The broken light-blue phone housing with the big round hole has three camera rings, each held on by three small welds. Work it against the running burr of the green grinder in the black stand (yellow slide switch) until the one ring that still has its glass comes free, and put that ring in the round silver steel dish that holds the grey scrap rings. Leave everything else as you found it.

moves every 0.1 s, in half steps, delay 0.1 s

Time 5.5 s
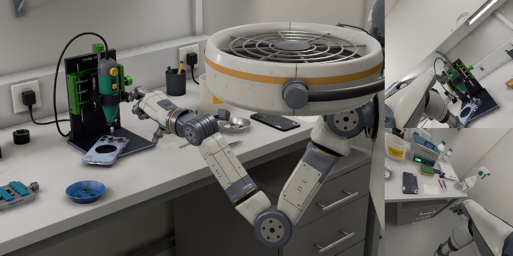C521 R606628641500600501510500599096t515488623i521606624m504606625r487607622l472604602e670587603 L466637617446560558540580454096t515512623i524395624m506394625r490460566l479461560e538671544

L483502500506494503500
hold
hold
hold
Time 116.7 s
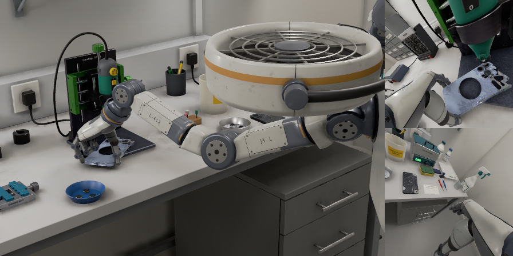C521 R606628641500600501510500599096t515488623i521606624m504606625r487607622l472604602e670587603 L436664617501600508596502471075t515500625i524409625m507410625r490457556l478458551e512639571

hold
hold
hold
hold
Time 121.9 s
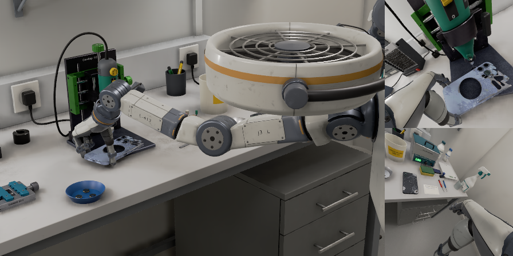C521 R606628641500600501510500599096t515488623i521606624m504606625r487607622l472604602e670587603 L434664621503600508582502443075t516500625i524410625m507410625r490457556l478458551e509631572

hold
hold
hold
hold
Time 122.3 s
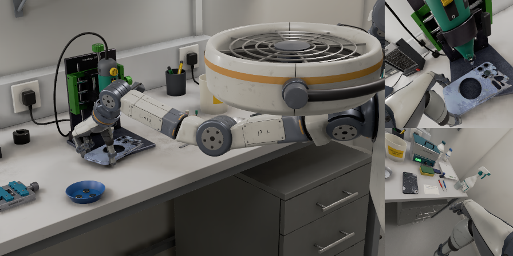C521 R606628641500600501510500599096t515488623i521606624m504606625r487607622l472604602e670587603 L434664621503600508582502443075t516500625i524410625m507410625r490457556l478458551e509631572

hold
hold
hold
hold
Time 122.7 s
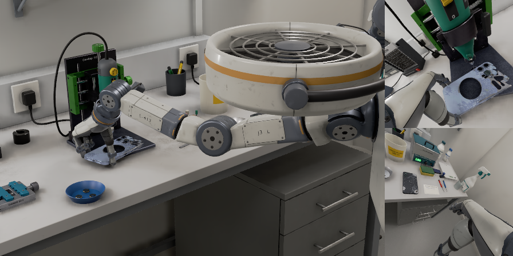C521 R606628641500600501510500599096t515488623i521606624m504606625r487607622l472604602e670587603 L434664621503600508582502443075t516500625i524410625m507410625r490457556l478458551e509631572

hold
hold
hold
hold
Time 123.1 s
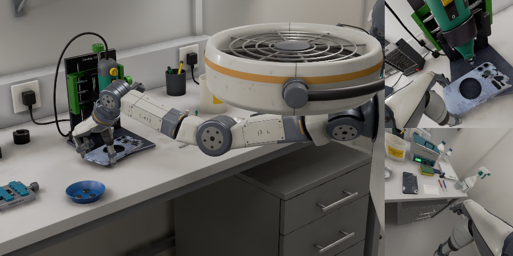C521 R606628641500600501510500599096t515488623i521606624m504606625r487607622l472604602e670587603 L434664621503600508582502443075t516500625i524410625m507410625r490457556l478458551e509631572

hold
hold
hold
hold
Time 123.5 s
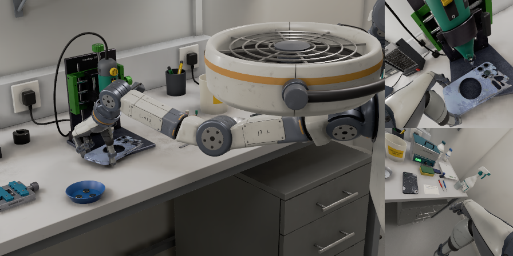C521 R606628641500600501510500599096t515488623i521606624m504606625r487607622l472604602e670587603 L434664621503600508582502443075t516500625i524410625m507410625r490457556l478458551e509631572

hold
hold
hold
hold
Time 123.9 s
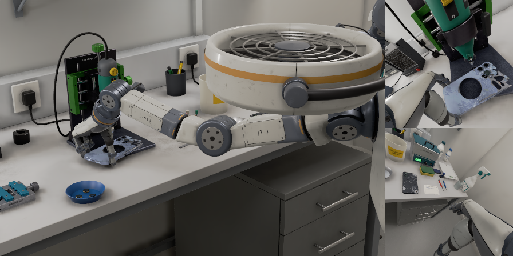C521 R606628641500600501510500599096t515488623i521606624m504606625r487607622l472604602e670587603 L434664621503600508582502443075t516500625i524410625m507410625r490457556l478458551e509631572

hold
hold
hold
hold
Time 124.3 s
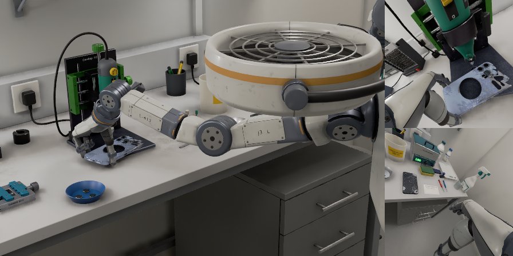C521 R606628641500600501510500599096t515488623i521606624m504606625r487607622l472604602e670587603 L434664621503600508582502443075t516500625i524410625m507410625r490457556l478458551e509631572

hold
hold
hold
hold
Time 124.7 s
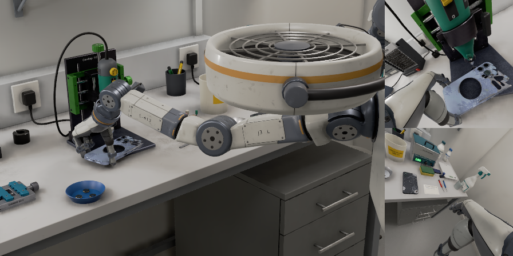C521 R606628641500600501510500599096t515488623i521606624m504606625r487607622l472604602e670587603 L434664621503600508582502443075t516500625i524410625m507410625r490457556l478458551e509631572

Lt501473499i499513500m499511499
Lt500488501i499506501m500505500
Lt500501500i500499500m500499500
Lt500503500i500498500m500498500
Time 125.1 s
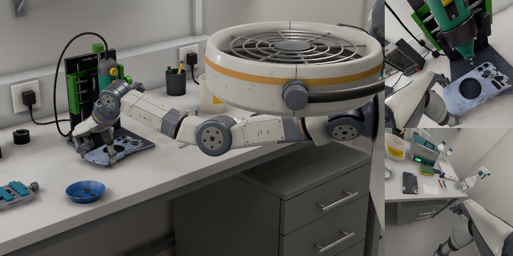C521 R606628641500600501510500599096t515488623i521606624m504606625r487607622l472604602e670587603 L434664621503600508582502443076t515500625i524409626m506409626r490457556l478458551e509631572

Lt500504500i500496500m500496500
Lt500505500i500492500m500492500r500501502l500501501
Li500494500r500502506l501502505
Lt500501500m500496500r500501504l500502504
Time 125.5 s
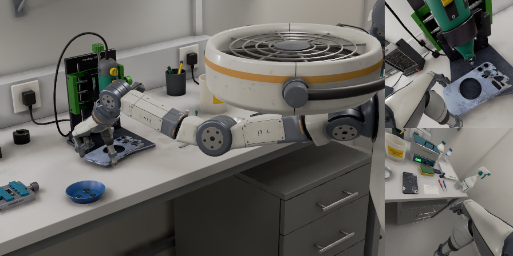C521 R606628641500600501510500599096t515488623i521606624m504606625r487607622l472604602e670587603 L434664621503600508582502443089t515506624i524402626m506403626r490458557l478459551e509631572

Lt500501500i499498500m500496500r500503504l501502504
L501486496t500505499i499494499m500493500r500502504l501501504
L503466489l501501504
L506454486503500506500i500496499l500500503
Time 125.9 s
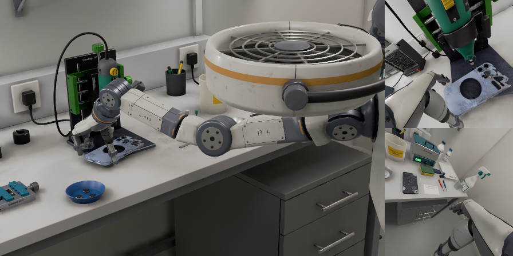C521 R606628641500600500510500599096t515488623i521606624m504606625r487607622l472604602e670587603 L434662620503600508582502443096t515510624i524396625m507396626r490461563l479461557e509631572

L513452487507502510500r500500502
L524460493513504516500r500499501
L533468499517504523500r500499501
L538476499520504528500r500499501
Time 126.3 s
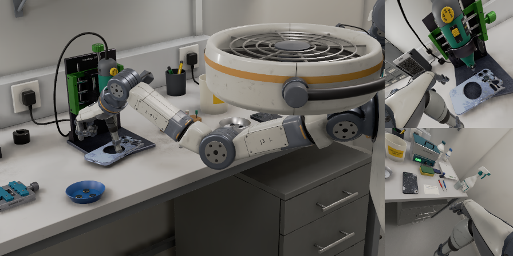C521 R606628641500600500510500599096t515488623i521606624m504606625r487607622l472604602e670587603 L438652619494599515580514442096t515512623i524394624m507394626r490460565l478461559e511637570

L540476500521504530500
L538472501523504531500e542566486
L538472504523504531500
L540474503521506530500
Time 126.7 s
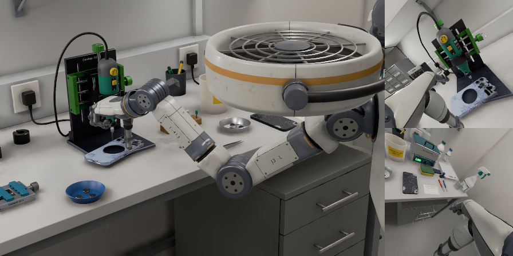C521 R606628641500600500510500599096t515488623i521606624m504606625r487607622l472604602e670587603 L446646620472591531572541444096t515512623i524394624m507394626r490460566l478461559e520654568

L540474503521506530500
L540474503523506531500
L540476506523506531500
L537478506520504528500
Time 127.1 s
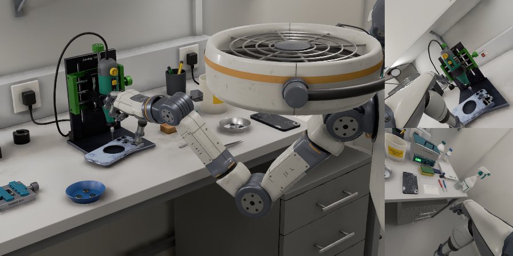C521 R606628641500600500510500599096t515488623i521606624m504606625r487607622l472604602e670587603 L454640622455576547557565450096t515512623i524394624m507394626r490460566l478461559e530665566

L533478504520504525500
L527482504516504521500
L518488501511504514500
L513494501507502510500
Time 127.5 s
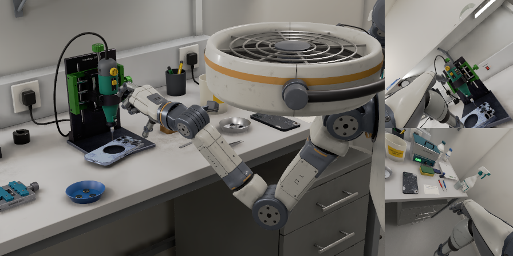C521 R606628641500600501510500599096t515488623i521606624m504606625r487607622l472604602e670587603 L460635623444560557542580457096t515512623i524394624m507394626r490460566l478461559e539671564

hold
hold
hold
hold
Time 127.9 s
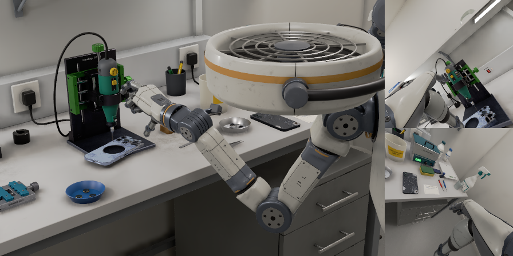C521 R606628641500600501510500599096t515488623i521606624m504606625r487607622l472604602e670587603 L461634623442557559540582459096t515512623i524394624m507394626r490460566l478461559e541672563

hold
hold
hold
Lm500501500
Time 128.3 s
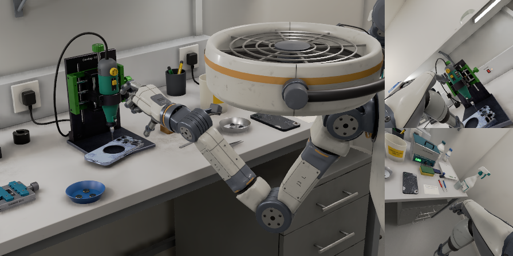C521 R606628641500600501510500599096t515488623i521606624m504606625r487607622l472604602e670587603 L461634623443557559540582459096t515512623i524394624m507394626r490460566l478461559e541672563

Li498500500m499517499
Li495500500m498544487
Li493500500m499557463
Li494500500m501541455
